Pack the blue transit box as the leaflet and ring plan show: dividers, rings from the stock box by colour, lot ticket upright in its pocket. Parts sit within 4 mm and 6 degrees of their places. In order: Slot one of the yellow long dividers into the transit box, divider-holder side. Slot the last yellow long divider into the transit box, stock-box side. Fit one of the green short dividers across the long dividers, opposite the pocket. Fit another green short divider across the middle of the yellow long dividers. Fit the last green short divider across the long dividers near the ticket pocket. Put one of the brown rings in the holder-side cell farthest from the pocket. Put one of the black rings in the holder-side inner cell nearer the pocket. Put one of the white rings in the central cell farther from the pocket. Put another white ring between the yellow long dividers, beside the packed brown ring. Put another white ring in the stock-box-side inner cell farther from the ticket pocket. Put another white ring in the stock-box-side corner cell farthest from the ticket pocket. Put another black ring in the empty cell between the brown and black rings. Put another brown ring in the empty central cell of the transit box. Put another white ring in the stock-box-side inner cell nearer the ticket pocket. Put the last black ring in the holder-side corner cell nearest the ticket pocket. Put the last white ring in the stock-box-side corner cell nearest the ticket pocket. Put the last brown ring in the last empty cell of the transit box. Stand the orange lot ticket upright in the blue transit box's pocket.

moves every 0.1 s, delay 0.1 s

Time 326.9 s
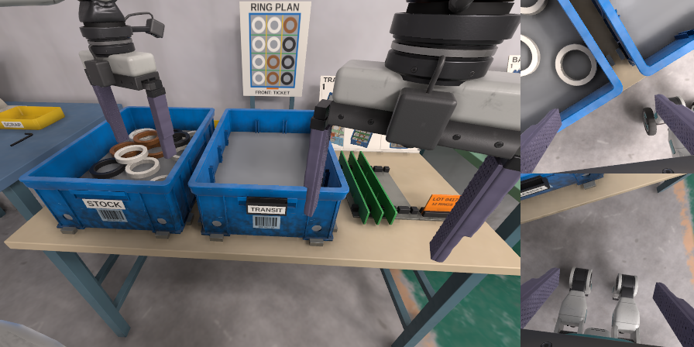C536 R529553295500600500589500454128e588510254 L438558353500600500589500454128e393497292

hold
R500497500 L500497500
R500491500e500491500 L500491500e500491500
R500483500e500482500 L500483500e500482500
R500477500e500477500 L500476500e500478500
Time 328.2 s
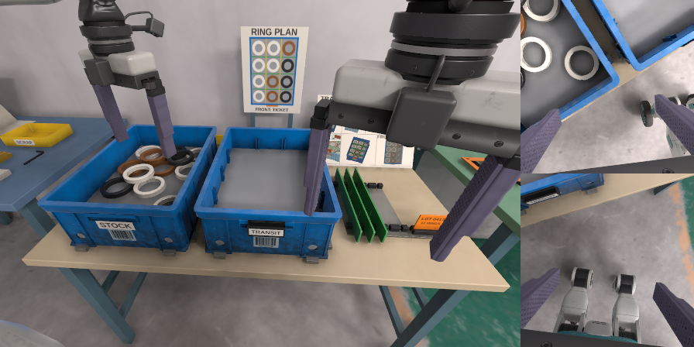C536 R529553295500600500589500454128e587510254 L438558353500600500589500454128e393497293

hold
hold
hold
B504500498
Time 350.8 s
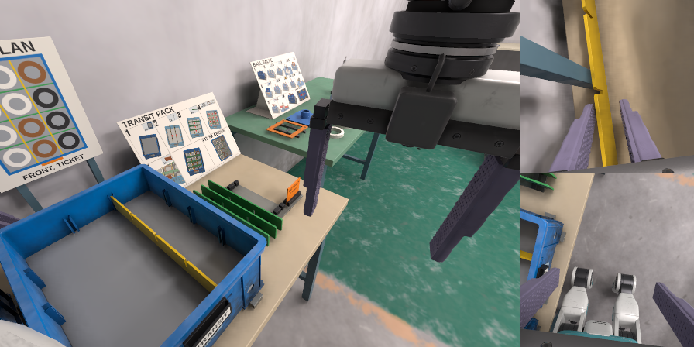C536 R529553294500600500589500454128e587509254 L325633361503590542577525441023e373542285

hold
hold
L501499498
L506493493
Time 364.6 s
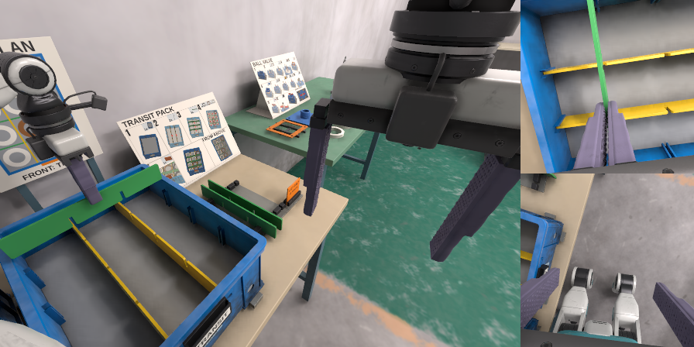C536 R529553294500600500589500454128e587509254 L403588346500600500579500439004e370536279

L500518500
L500523499
L500523499
L500523500
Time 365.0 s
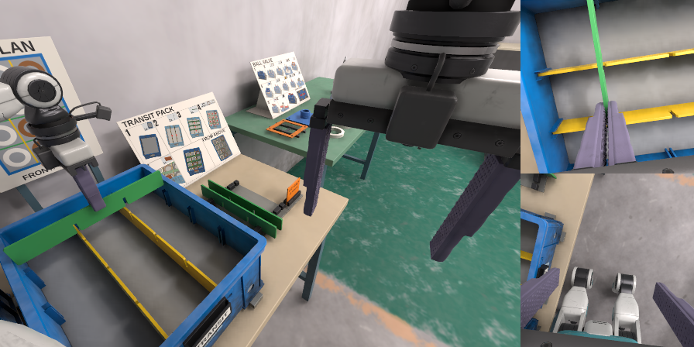C536 R529553294500600500589500454128e587509254 L403595345500600500579500439004e370535278

L500524501
L500524500
L500523500
L500522500
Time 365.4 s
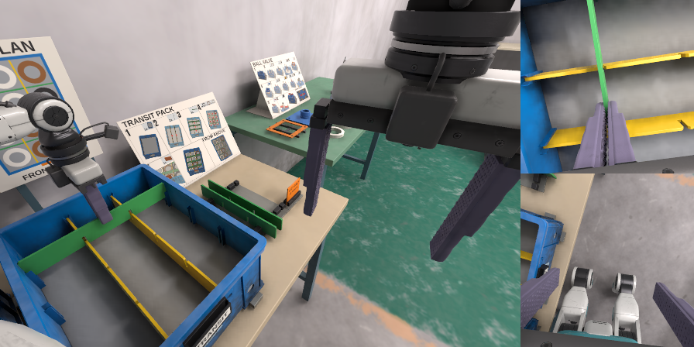C536 R529553294500600500589500454128e587509254 L403604346500600500580500439004e370535278

L500519500
L501511501
hold
L500501500
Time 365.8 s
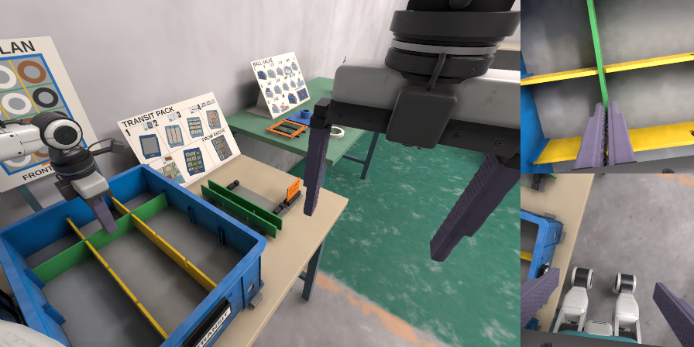C536 R529553294500600500589500454128e587509254 L403613346500600500579500439004e370535279

hold
L500501500500500500520
hold
hold
hold
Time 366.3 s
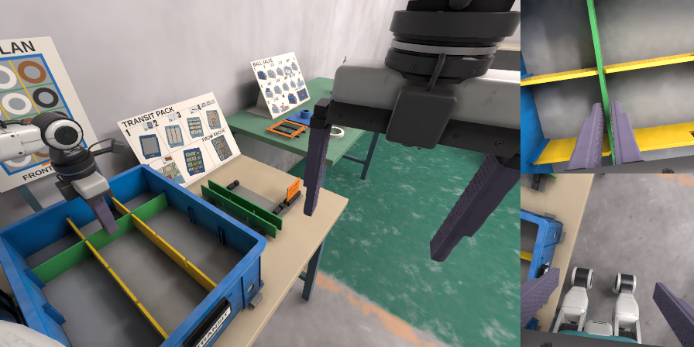C536 R529553294500600500589500454128e587509254 L403613346500600500580500439012e370535279

L500498500
L501489500
L503479501501499500500
L510475505500494500500
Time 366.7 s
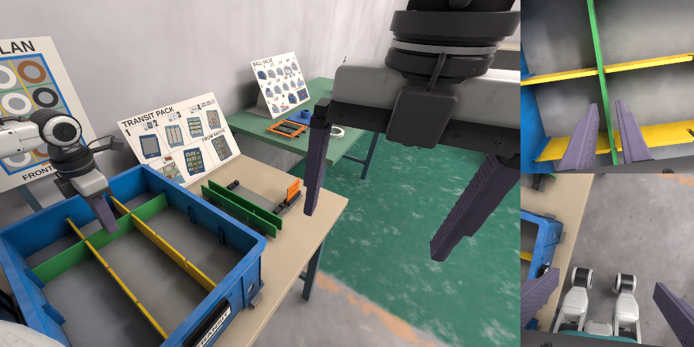C536 R529553294500600500589500454128e587509254 L403610346500600500580500439024e370535279

L517476509500489500500
L524477514500485500500
L528477515500483500500
L530480516500482500500
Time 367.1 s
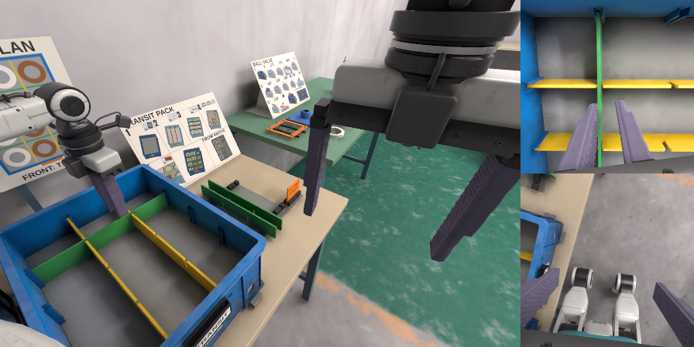C536 R529553294500600500589500454128e587509254 L412599350500600501589500455024e373537284

L530484516500481500500
L530488517500481500500
L530491517500482500500
L530495516500482500500
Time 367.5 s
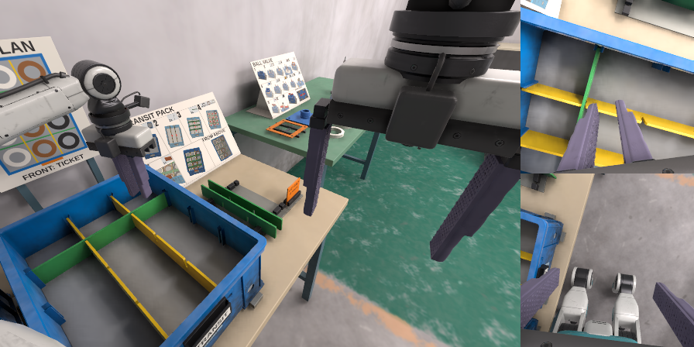C536 R529553294500600500589500454128e587509254 L425593358500600501598500482024e380541297

L530499516500482500500e521502522
L530500516500482500500
L530500516501482499500
L530501516501481500500
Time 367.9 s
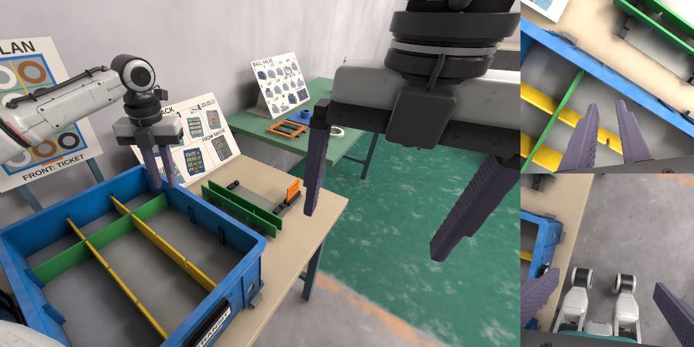C536 R529553294500600500589500454128e587509254 L438592365500600500600500509024e391542307

L530502517501481500500
L530508516500482500500
L530515516500482499500
L530524516501482499500
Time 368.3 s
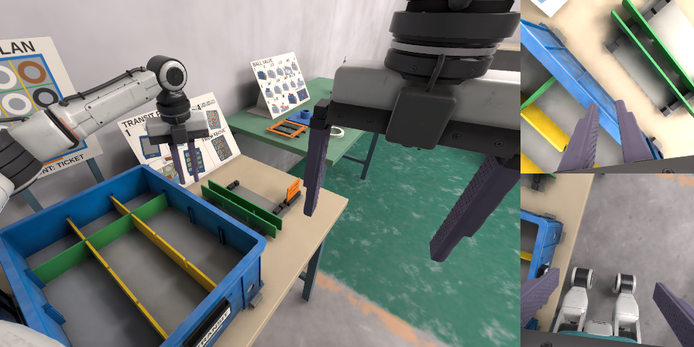C536 R529553294500600500589500454128e587509254 L449594371499600500594501534024e402544316

L530530516501482500500
L530533517501482500500
L530533517501482500500
L529533516501482500500
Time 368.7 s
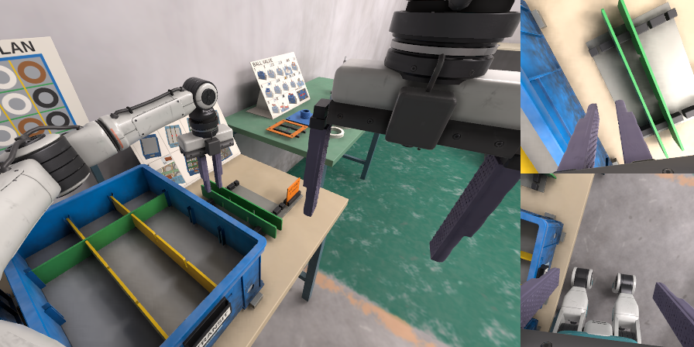C536 R529553294500600500589500454128e587509254 L463606378500600500581500559024e415549321

L527531515501483500500e533508507
L521525512501487500500
L515517509501491499500
L507509504501495499500
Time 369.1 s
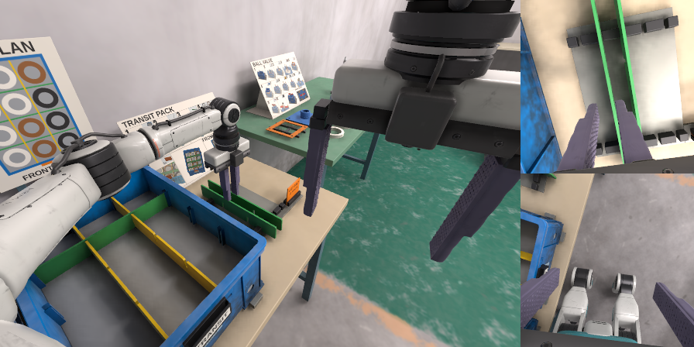C536 R529553294500600500589500454128e587509254 L475620385499600500563501578024e430553324

hold
hold
L500500500
hold
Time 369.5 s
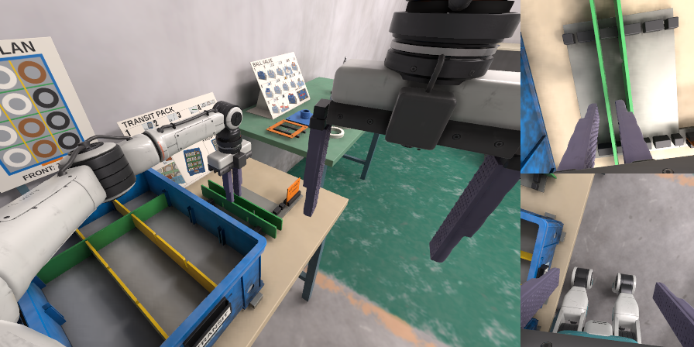C536 R529553294500600500589500454128e587510254 L476621386500600500561500580024e432554325

L501500501
hold
hold
L500500500
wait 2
L500511499
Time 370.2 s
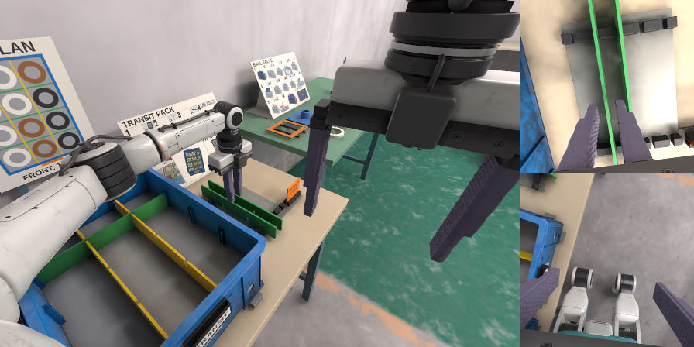C536 R529553294500600500589500454128e587510254 L476621386500600501561499579024e432554325

L500521499
L499525499
L499522499499500501500
L500513500
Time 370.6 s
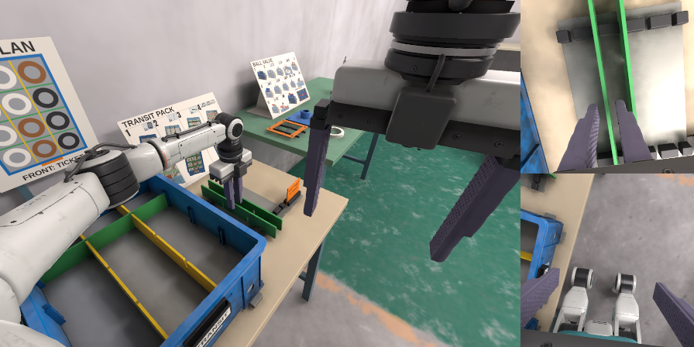C536 R529553294500600500589500454128e587509254 L476630385500600500561500579024e433557324

L501504500500500500500
hold
hold
hold
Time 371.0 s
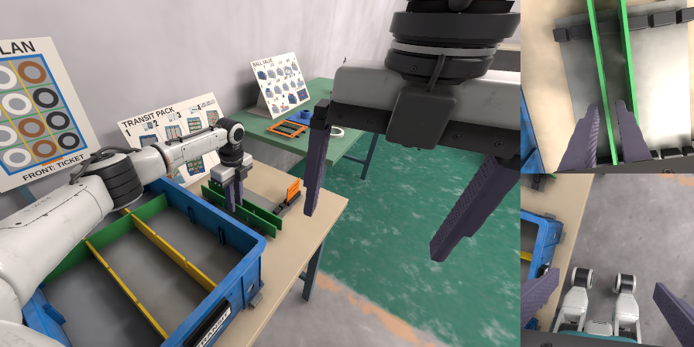C536 R529553294500600500589500454128e587510254 L476632385500600500561501579024e434558324

hold
L499500500500500500476
hold
L500500500
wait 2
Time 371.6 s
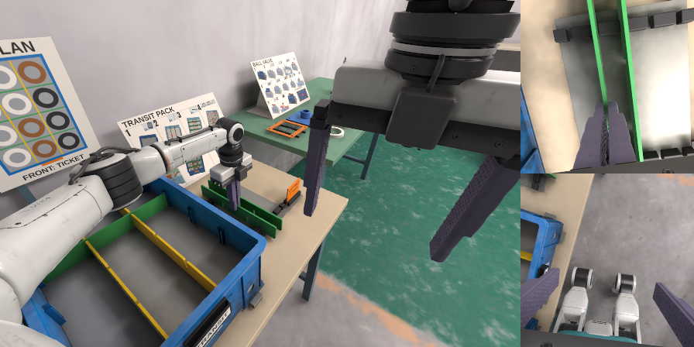C536 R529553294500600500589500454128e587510254 L476632385500600500561500580005e434558324

hold
L500493500
L499482499500501500500
L496468496500504500500
L491457490500508500500
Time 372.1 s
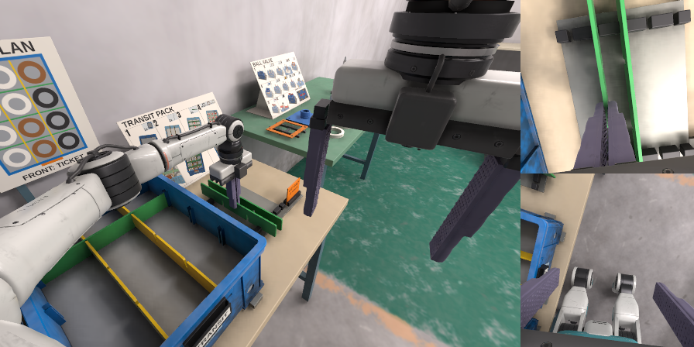C536 R529553294500600500589500454128e587510254 L476630385500600500561500579004e433557324

L488451486500511500500e473479499
L487450484499512500500
L486449484498512500500
L486449484498512500500
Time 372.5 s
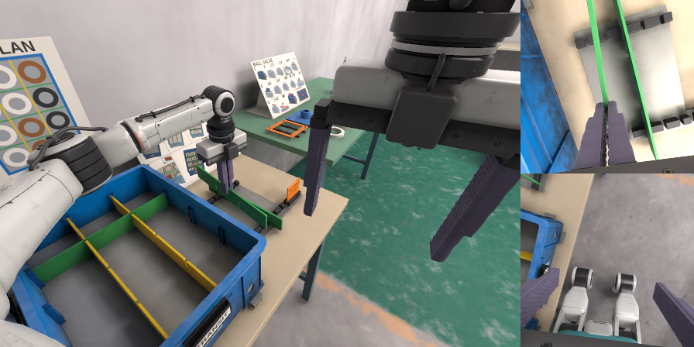C536 R529553294500600500589500454128e587510254 L472611381500600501570499571004e422549323

L484453482499514500500
L482461479499517501500
L480474477499518501500e474487490
L479488476499519500500e471489488
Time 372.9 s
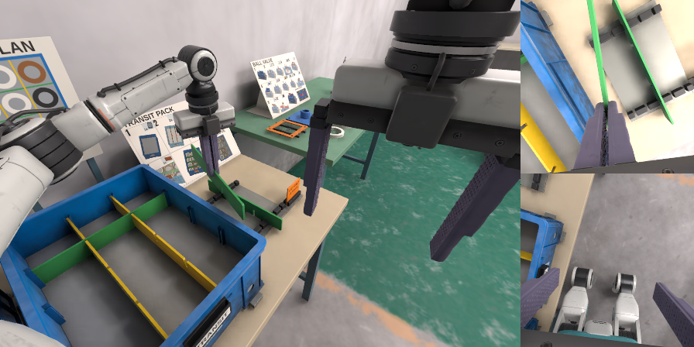C536 R529553294500600500589500454128e587509254 L464588372500600501585500552004e414542321

L479496476499519500500e471495486
L479500476499519500500e473498485
L479500476499519500500
L478500476499519500500
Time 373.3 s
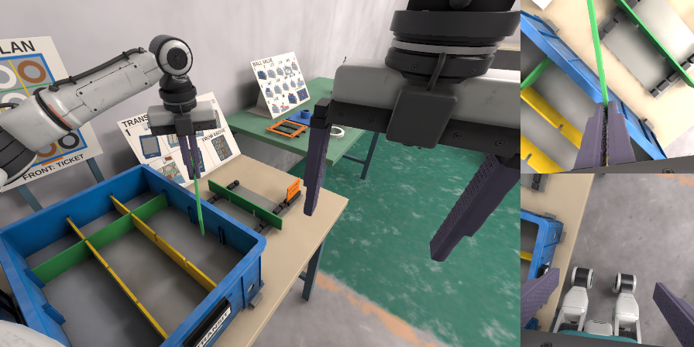C536 R529553294500600500589500454128e587509254 L455584362500600501597500526004e401539315

L479500476499519500500
L479500476499519500500
L479500476499519500500
L479500476499519501500
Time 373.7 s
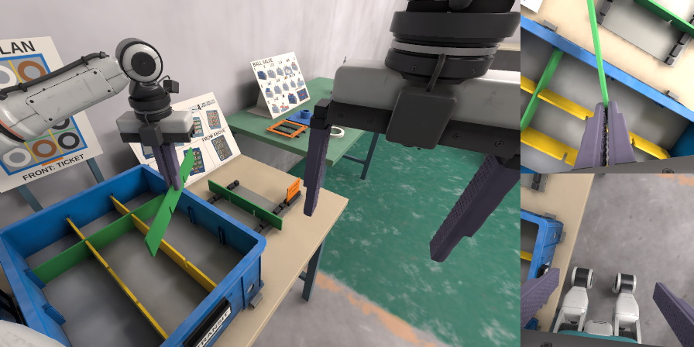C536 R529553294500600500589500454128e587510254 L446584351500600501600500497004e389540306

L479500476499518501500
L479500476499518500500
L479500476499519500500
L479500476499519500500
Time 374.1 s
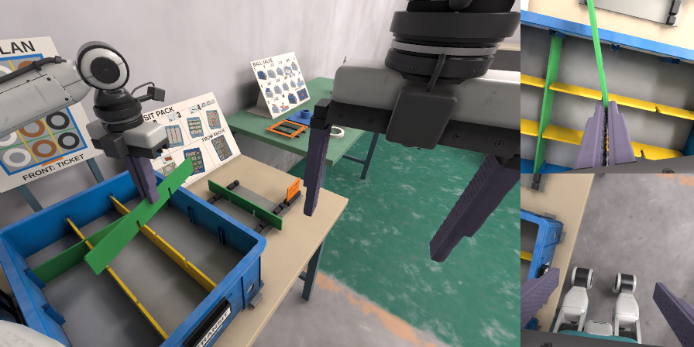C536 R529553294500600500589500454128e587510254 L437585340500600500595500469004e380539296

L480500478499517500500
L482500480499516500500
L486504485500512500500
L492510492500507500500
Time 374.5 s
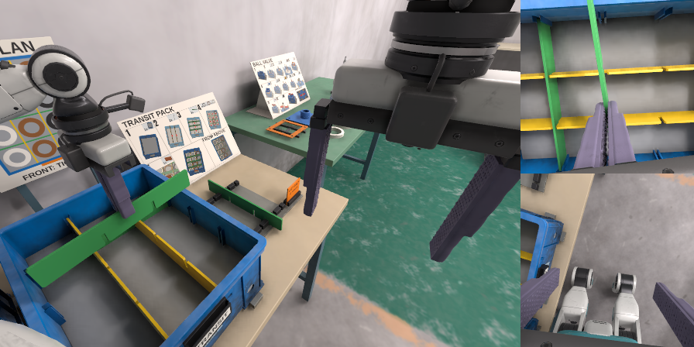C536 R529553294500600500589500454128e587510254 L428585331500600500583500444004e373537284

L497511497
L499506499
hold
hold
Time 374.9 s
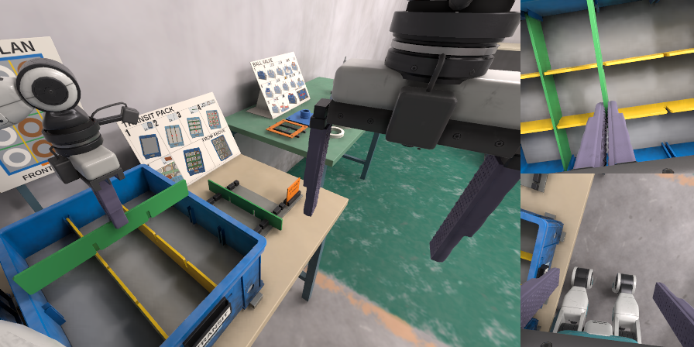C536 R529553294500600500589500454128e587509254 L426588328500600500579500439004e371536280

hold
hold
L500509499
L500519499
L500523499
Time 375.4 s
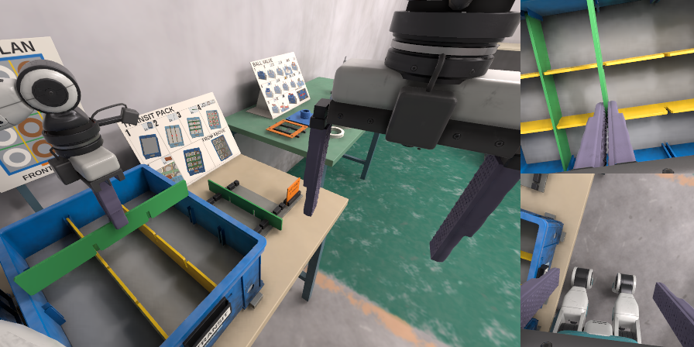C536 R529553294500600500589500454128e587509254 L426590328500600500579500439004e370536280

L500524500
L500524500
L500524500
L500524500
